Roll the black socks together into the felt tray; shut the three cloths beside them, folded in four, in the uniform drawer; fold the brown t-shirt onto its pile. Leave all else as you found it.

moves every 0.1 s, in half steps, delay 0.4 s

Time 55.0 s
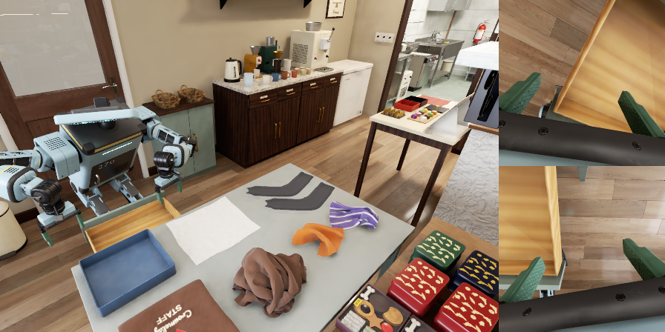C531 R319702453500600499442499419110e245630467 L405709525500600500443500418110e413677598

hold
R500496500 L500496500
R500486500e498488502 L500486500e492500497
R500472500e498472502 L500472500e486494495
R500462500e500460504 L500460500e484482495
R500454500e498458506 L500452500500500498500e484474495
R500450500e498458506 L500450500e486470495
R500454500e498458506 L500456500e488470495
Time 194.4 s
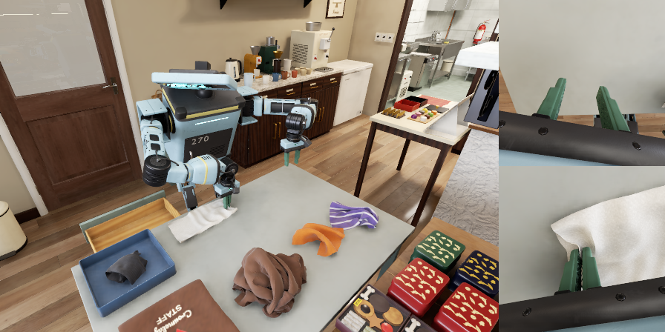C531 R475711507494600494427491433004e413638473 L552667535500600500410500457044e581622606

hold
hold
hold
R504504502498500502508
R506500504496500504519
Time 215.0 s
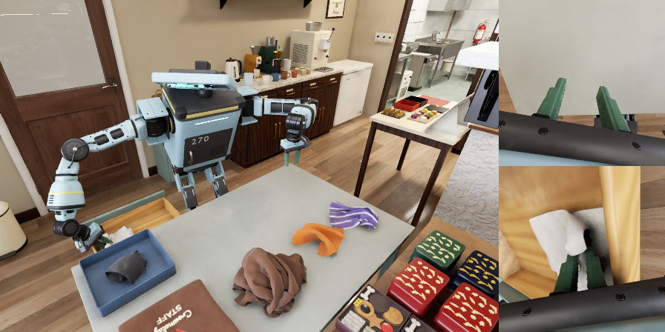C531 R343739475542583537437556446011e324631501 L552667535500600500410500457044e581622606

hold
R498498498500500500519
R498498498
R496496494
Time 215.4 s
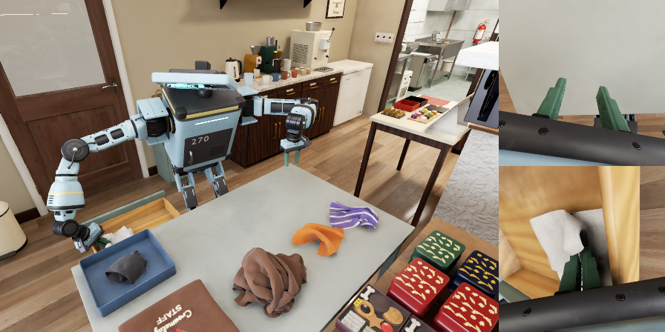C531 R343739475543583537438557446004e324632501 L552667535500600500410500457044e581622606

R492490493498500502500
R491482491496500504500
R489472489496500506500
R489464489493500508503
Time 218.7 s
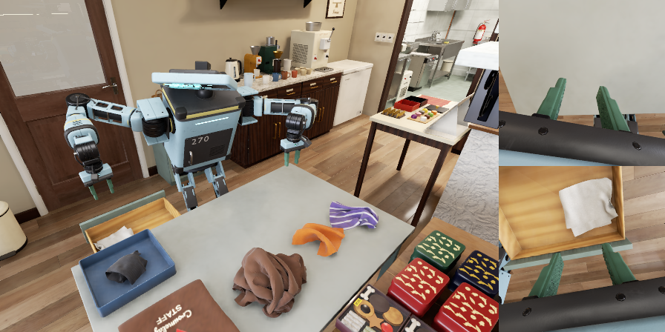C531 R345680491502600501424502435055e309603556 L552667535500600500410500457044e581622606

R515496489 L498498498
R534490480498502500497e494514469 L494494496500498500500
R544486473 L493492491498498500500
R550484470498502498500 L491490489498498500500
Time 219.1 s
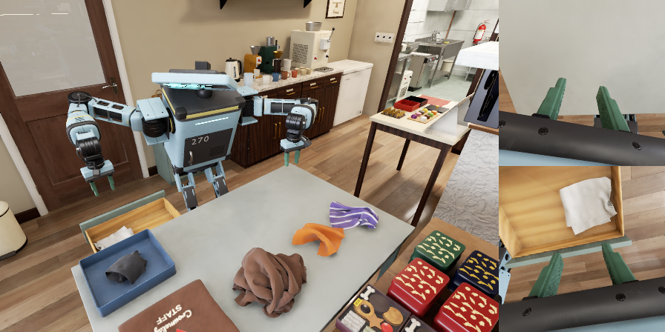C531 R345677493500600500424500435055e309602558 L552667535500600500410500457044e581622606

R559484466498504496500 L489488489496498498500
R565480463 L489488489496498498500
R571478461498502498500 L489488489496498498500
R573478461496504498497 L487488487498496500500
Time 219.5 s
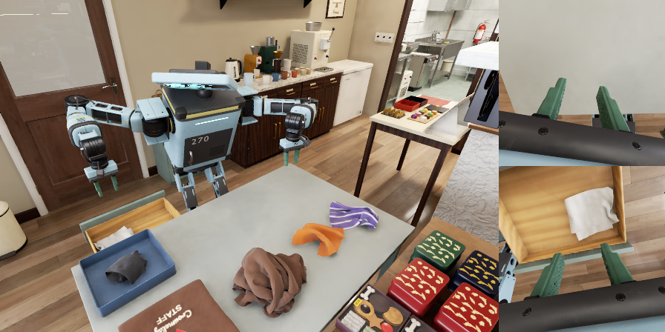C531 R353675488501600499423500436052e309604551 L551666534501600499410500456044e581622605

R573480463496504498500e516536417 L487486487498496500500
R573480463498504498500 L487486487496498498500
R571480467498504498500 L487488489496498498500
R570480473496502498500 L487488489
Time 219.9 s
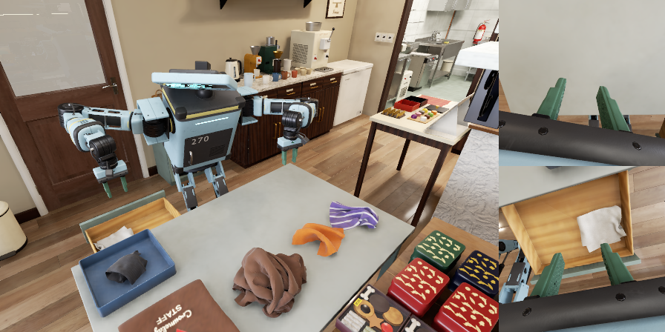C531 R368670480503600497422500438052e310607535 L549663532502600496411500454044e580621603

R572482481496502498500 L487488487498498498500
R573484485498504498500 L489488487496498498500
R579484490498504498500 L487488487
R587482494496502498500 L485490487496498500500
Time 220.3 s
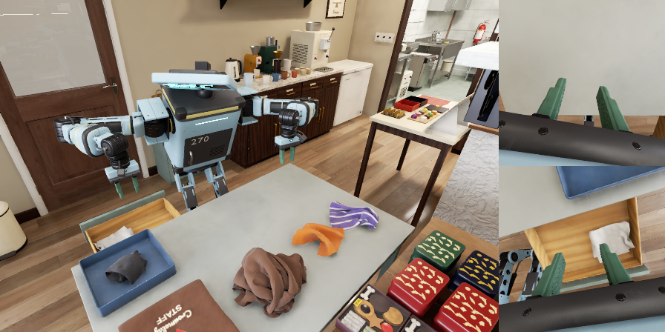C531 R386665471504600494420500440049e316617512 L545660529503600494412500452044e579620598

R592480501496502498500 L485490485496498498500
R596482503498504498497e584524424 L485488485
R598482505498504498500 L485486485496498498500
R600482509496502498500 L485488485
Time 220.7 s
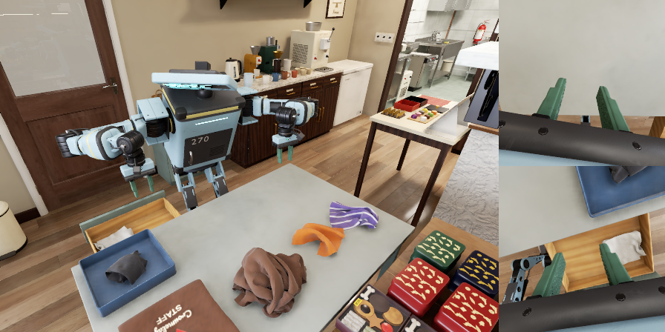C531 R403661469505600492418500442049e329625495 L542657526505600492413500451044e578618595

R601484512496502498500e598494445 L483490485496500500500
R601484514496502498500e592472455 L483488485496498498500
R595482513496504496500e585460466 L485488485
R591484513e584460474 L487490485498498500500
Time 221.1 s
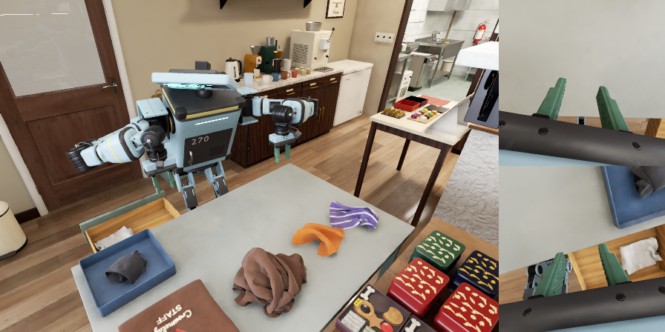C531 R425657470507599490417500444046e349630479 L539655522507599490413500450044e577617591

R587484513498502498500e582470478 L487490487496500500500
R581486514498502498500e575466486 L489492489496500498500e495488490
R571488513498502498500e567472491 L489492489e493488487
R563486511498502498497e561482495 L489490489
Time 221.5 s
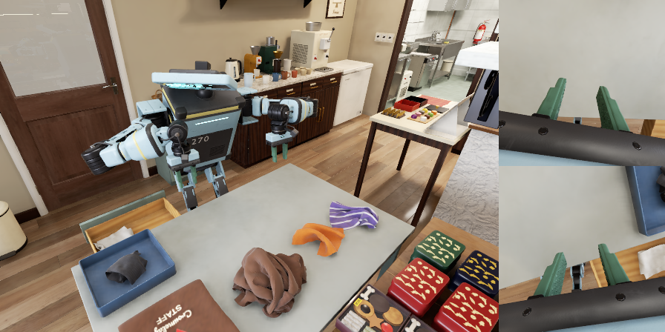C531 R446653473508599488416500446046e369622471 L535652519508599488414500449044e575615586

R552494508498502498500e552490498 L491496491498498500500
R540494505 L494494494
R522496502
hold
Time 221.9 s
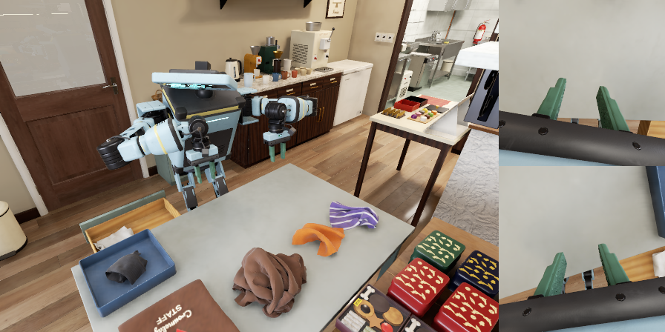C531 R461650476508599486415500448046e382617469 L533650517509599486414500449044e574613584

hold
hold
hold
hold
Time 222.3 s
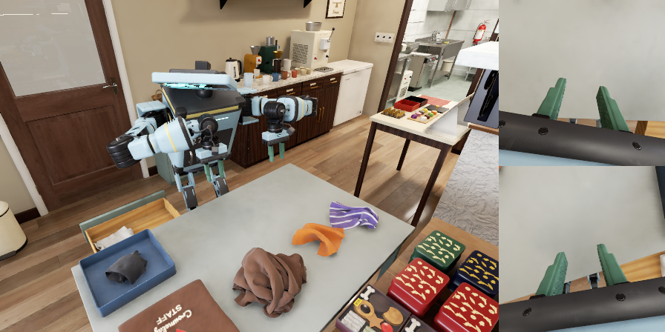C531 R468649477509598485414500448043e390616468 L532650516509598485415500448044e574613583

B501502501
B505506504
B511513508
B516520513
B520525517
B523530519
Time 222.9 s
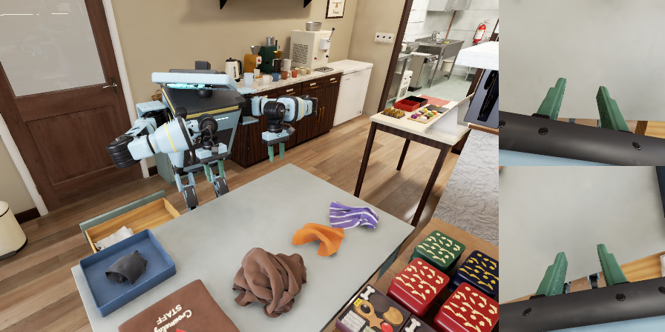C531 R468649477509598485414500448043e391616468 L532650516509598485415500448044e574613583

B526532521
B527534522
B526533522
B525532520
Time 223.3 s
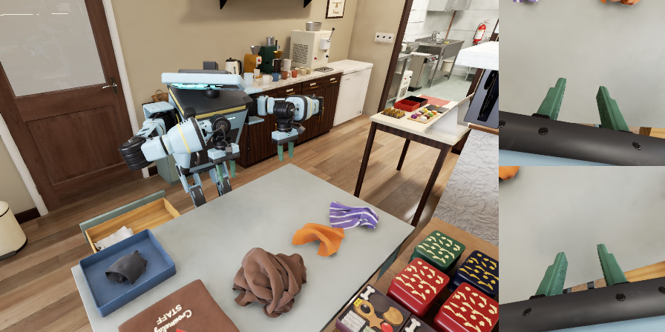C531 R486649477510598486417500444043e412616464 L548650518510598486417500444044e589613589

B523529519
B519525516
B515519512
B510513508
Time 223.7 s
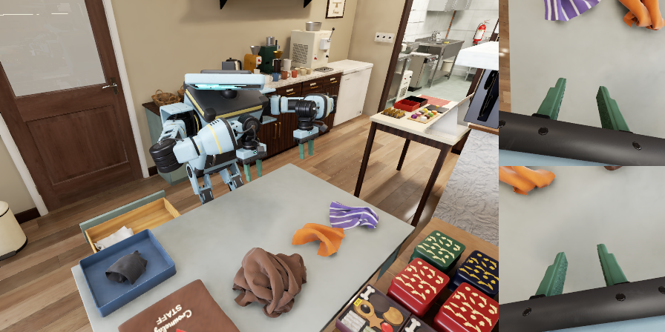C531 R510650478511598486420500440043e433616462 L569650523510598486421500439044e603613595

B505506504
hold
hold
hold
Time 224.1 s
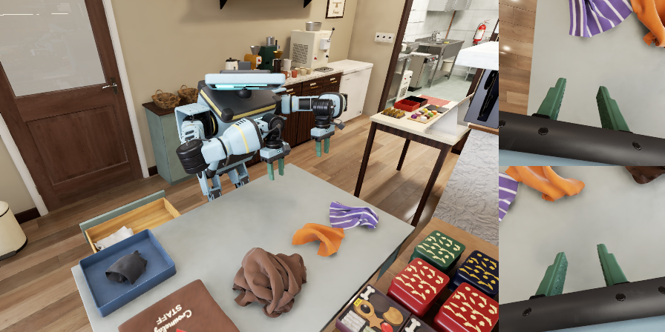C531 R530650480511598487423500436043e454616460 L587650528511599487424500435044e618613601

hold
hold
hold
hold
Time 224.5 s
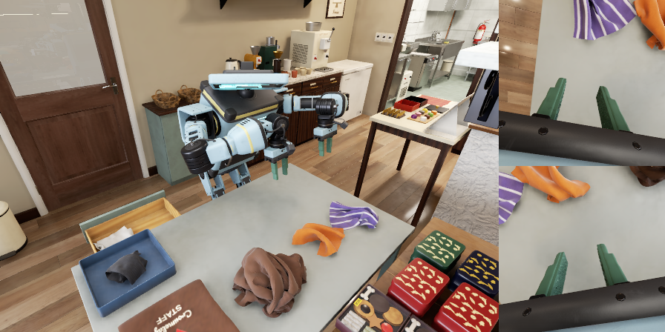C531 R532649480512598487424500435043e456616460 L589650529511598487424500435044e619613602

B500500502
B503501514
B506503532
B509504547
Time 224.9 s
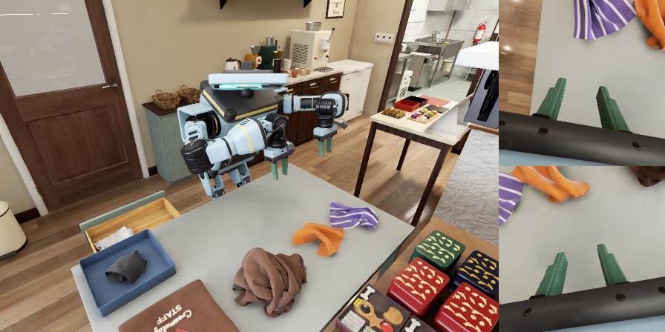C531 R532649480512598487424500435043e457616460 L589650529511598487424500435044e619613602

B511504555
B510504553
B508504543
B505502525
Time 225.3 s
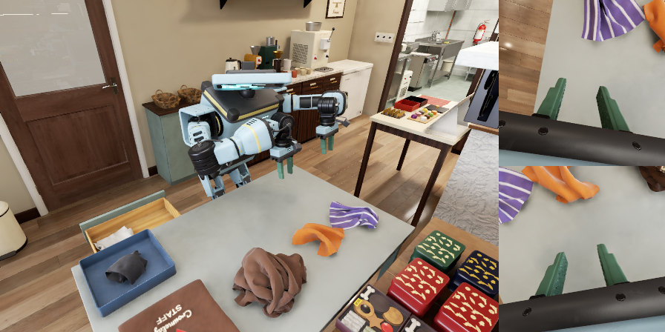C531 R541649483513598488428500430043e464616458 L595650535512598488428500430044e620613608

hold
hold
hold
hold
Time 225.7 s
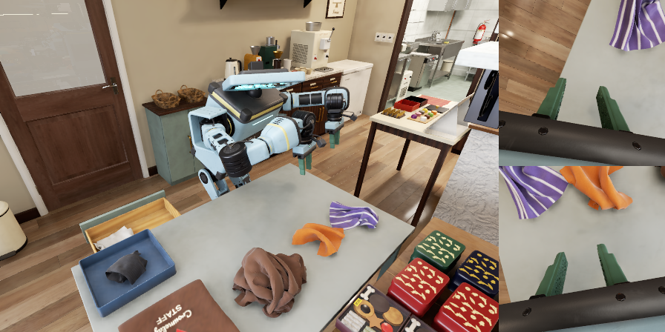C531 R561650491514598490439500421043e489616455 L607650551514598489439500420044e620613627

hold
hold
hold
R504504498500502500500 L500504496500506500500
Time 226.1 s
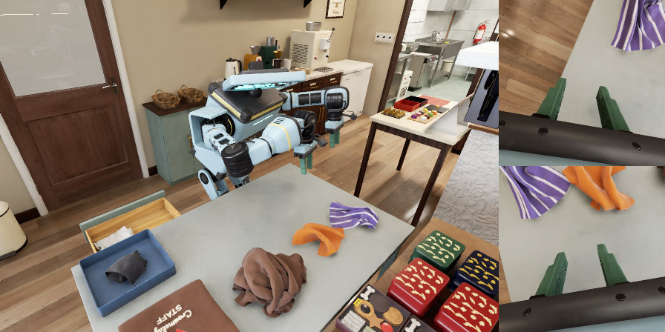C531 R561649491514598490439500421043e491616455 L606650551514598489440500420044e620613629

R508510497502506500500 L501510492502512500500
R512514495502508502500 L501514488502516500500
R513516493502510502500 L501516486502518500497
R515518493502512500500 L501518484502522500500
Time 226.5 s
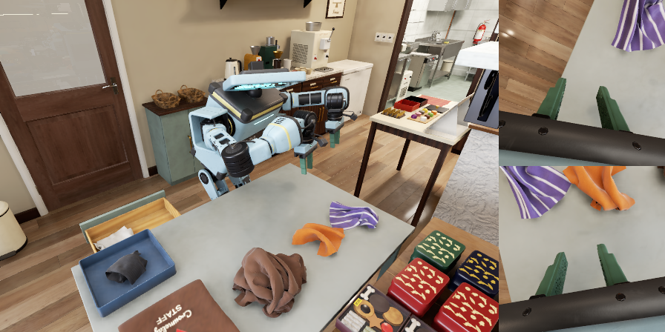C531 R561649491514598490439500421043e491616455 L606650551514598489439500421044e620613629

R517520491502512500497 L499520482502524500500
R517520491502512500500 L499522482502524500500
R519522491502514500500 L501522482502526500500
R519524489502514502500 L501524480504530500500
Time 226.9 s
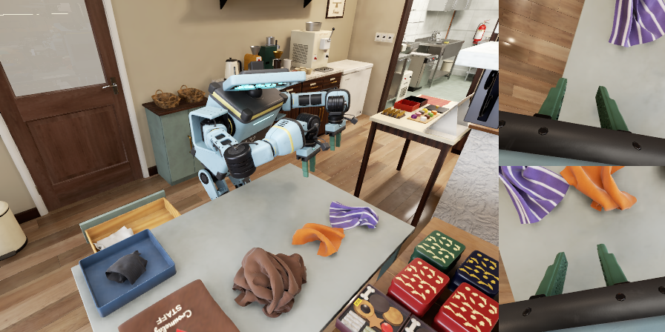C531 R564653490512599490433501426043e493618456 L607653548512599489428501431041e620615626

R521526490502516502500 L502526478504530500500
R523528490502516500500 L502526476502532500500
R523528490502516500500 L502526476502532500500
R523528488504518502500 L500528476504534500500
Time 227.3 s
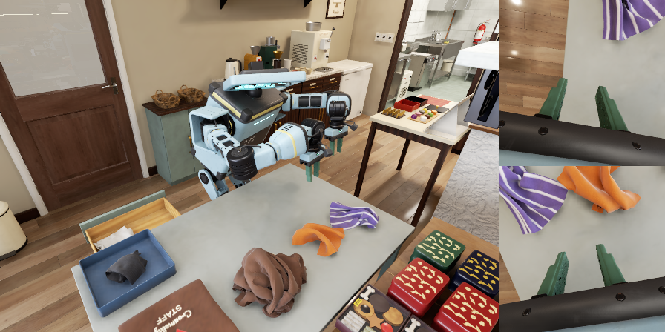C531 R568657488511599491427502432040e495619456 L607658544510599489417502445041e620617624

R523528490504518502500 L500530476504534500497e496506476
R523530490502518502500 L502530474504534500500
R525528488502518500497 L502528476502536498500
R525530488504518500500 L502530476502536500500
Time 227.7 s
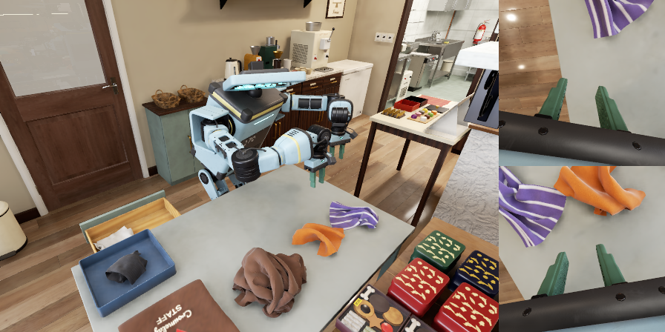C531 R573664485508599492418502443040e499623458 L607664538507599490405503470041e620621618

R525530488504518502500 L502528476504534500500
R525530488502518502500 L502530474504534500500
R525528488502516500500 L502530474504536500500
R525530490502516500500 L500528476504536500500
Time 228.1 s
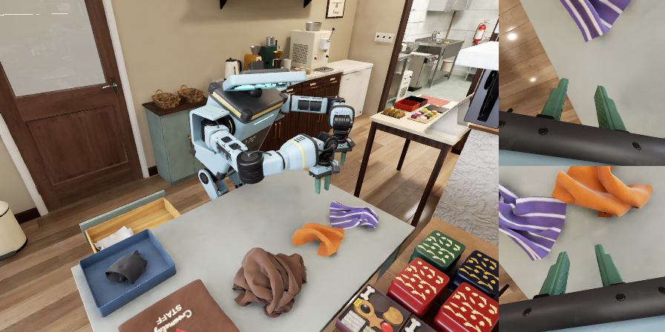C531 R578670483506600493411502454037e502626460 L607670533505599491400504494038e619623614

R523528490504518500500e515506511 L500528476502534500497
R523528490504518500500 L502528476502532500497
R523526490502516502500 L504526478502532498500
R521526490502514502500 L502526478504530498500
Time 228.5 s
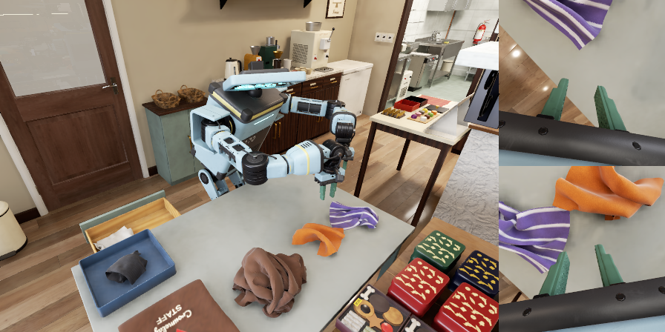C531 R584677480504600495405502468037e508630464 L608677527502600494403503524038e617627606

R521524490502514500497 L501524480504528500500
R519524491502514500500 L501522480502528500500
R519522493502514500500 L501520482502526500500e490502479
R517520493502512500500 L501520484502524500500e490500479
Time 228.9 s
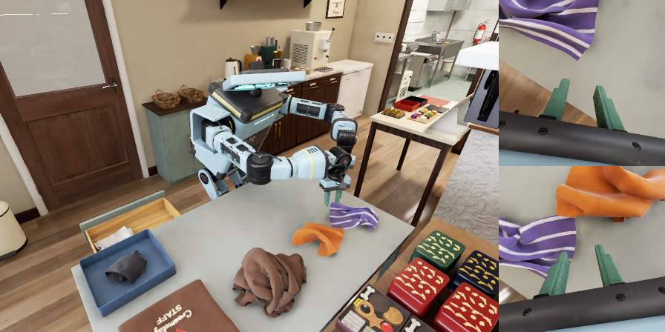C531 R589683478502600497402501479037e511631466 L608683522501600496411503545035e615629602

R515518493502512502500 L501518484502522500500
R515516493502510502500 L501518486502520500500
R512514495500508500500 L501514488502518500497
R510512495500508500500 L501512490500514500500
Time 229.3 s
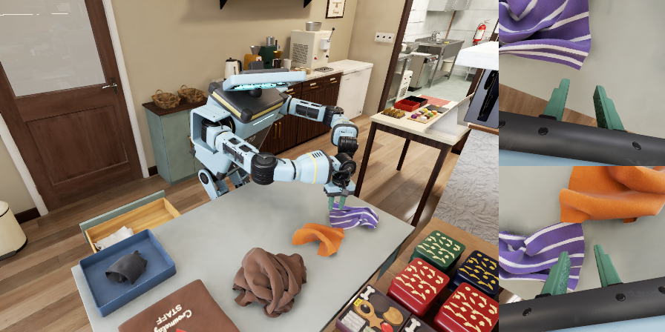C531 R593688476501600499401501489034e515633469 L609688518500600498422501562035e613631597

R508510495500506500500 L501510492500510500500
hold
L500500498500502498500
hold
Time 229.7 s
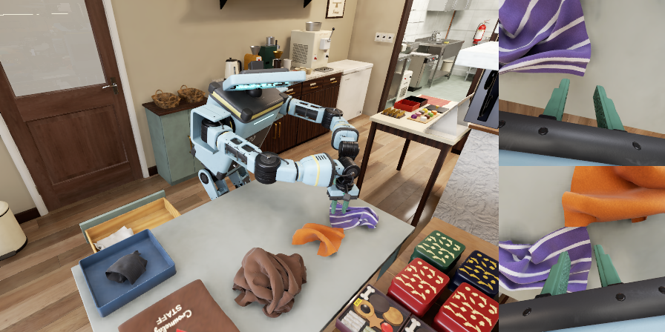C531 R596691475500600500400500496034e518635473 L609691515500600500432500573035e610632593

L498500500500500500500
hold
hold
hold
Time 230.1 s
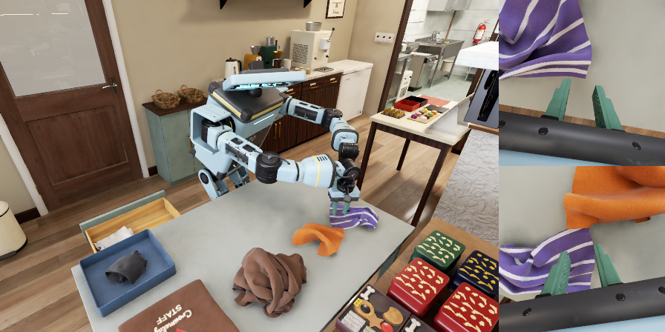C531 R596692474500600500400500498034e519635474 L609692514500600500435500576032e610632591

R498512500500498500500 L500512500
R498526502500494500500 L500524500
R496538502502490500500 L500536502
R496540500500488500500 L502542502
R494544500500488500500 L500544502
R494544502500488500500 L498542500
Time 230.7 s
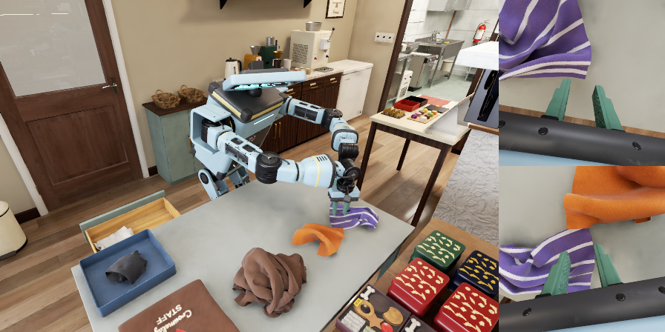C531 R596694474500600500400500497034e519637474 L609694515500600500435500576032e609634591

R496538500500492500500 L500538500
R498530500500496500500 L500532500
R500522500 L500524502
R500518500 L500518500
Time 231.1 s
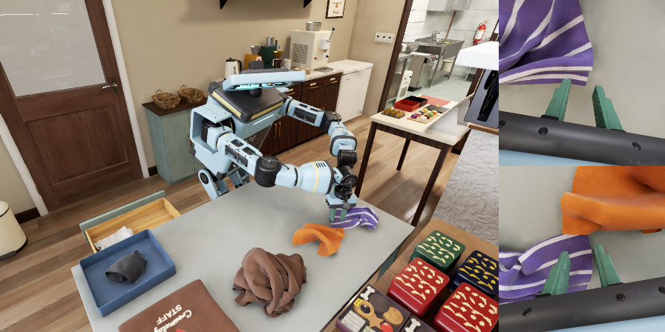C531 R595703474500600500401500488034e518642475 L609703515500600500435500576032e608639591

R500514500 L500514500
R500512500 L500512500
R500510500 L500508500
R500508500 L500508500
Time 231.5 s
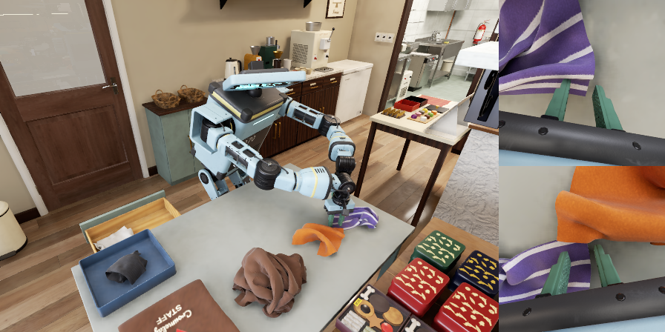C531 R595709474500600500401500485034e518644476 L609709515500600500435500576032e607642591

R500508500500498500500
hold
hold
R500508500502500502493 L502508500502500502495
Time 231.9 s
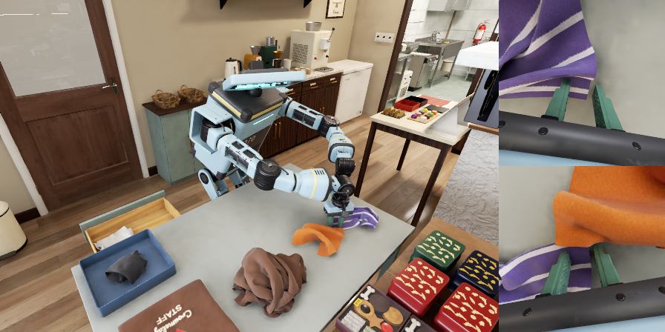C531 R595711474500600500401500485034e519645477 L609711515500600500435500576032e607643590

R502508500502500502488 L502508500502500502490
L502508498
R500508500500500502495 L500508500500500500494
L500508500
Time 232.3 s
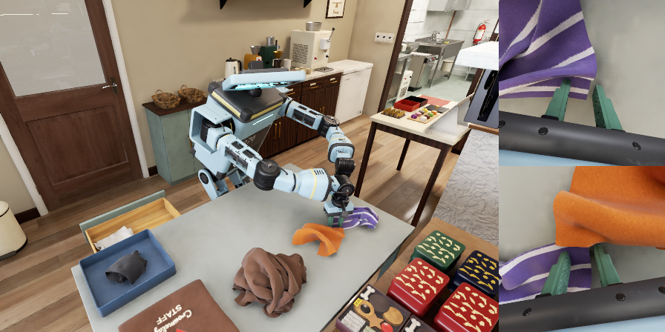C531 R595711474501600500401501485034e518645476 L609711515501600500435501576032e607643591

R500508500500500502494 L502508500502500502494
R502508500 L502508498
R502508500500500502497 L502508498502500500497
Le500496496
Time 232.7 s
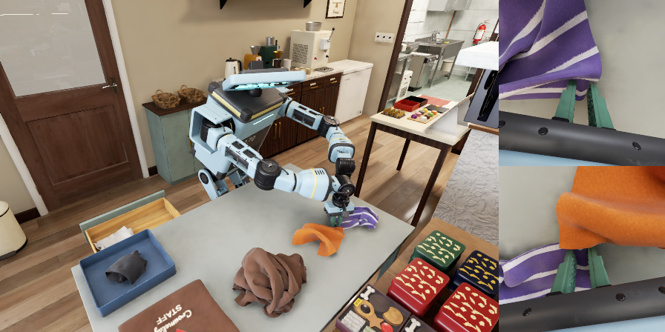C531 R596711474501600500401501484017e519645477 L609711514501600499435501576017e607643590

R502508500502500500495e502496500 L502508498500500502495
L502508498500500502500
R502506498 L502508498
hold
